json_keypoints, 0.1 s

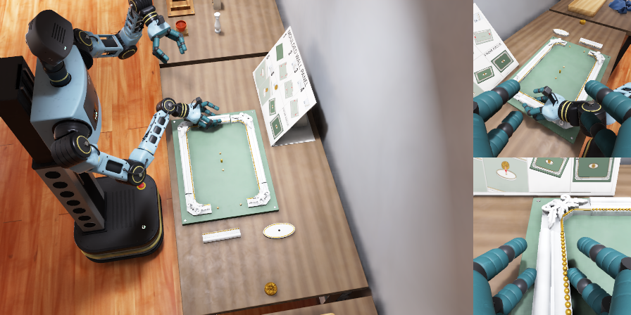R 558 59 56, 88 0 -48, 1 -100 1, 49, tips 19 -32 131, 19 32 131, -19 23 132, -19 -24 132. L 425 155 348, 43 -73 -53, -86 -50 0, 63, tips 19 40 131, 19 -39 131, -19 -39 131, -19 39 131. Base. Camera 454 -1023 1486, 9 52 -85, 99 -17 1
{"right": {"points": [452.3, 58.8, 113.9, 557.2, 93.7, 56.1, 557.8, 25.2, 56.5], "thumb": [18.6, -32.3, 131.3], "index": [18.6, 32.4, 131.0], "middle": [-18.6, 23.1, 132.3], "ring": [-18.6, -23.5, 132.3]}, "left": {"points": [374.1, 242.8, 411.7, 389.6, 133.9, 348.3, 461.3, 175.8, 348.2], "thumb": [18.6, 39.7, 130.9], "index": [18.6, -39.5, 131.0], "middle": [-18.6, -39.5, 130.8], "ring": [-18.6, 39.3, 131.3]}, "base": [0.0, 0.0, 0.000]}

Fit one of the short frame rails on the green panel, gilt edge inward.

{"right": {"points": [452.1, 59.4, 106.6, 556.9, 94.1, 48.5, 557.6, 25.8, 48.9], "thumb": [18.6, -32.4, 131.3], "index": [18.6, 32.4, 131.5], "middle": [-18.6, 4.1, 126.3], "ring": [-18.6, -4.7, 126.3]}, "left": {"points": [374.0, 242.9, 411.7, 389.6, 134.1, 348.3, 460.9, 175.8, 348.2], "thumb": [18.6, 39.5, 130.9], "index": [18.6, -39.2, 131.0], "middle": [-18.6, -39.6, 130.8], "ring": [-18.6, 40.1, 130.9]}, "base": [0.1, -0.2, 0.000]}
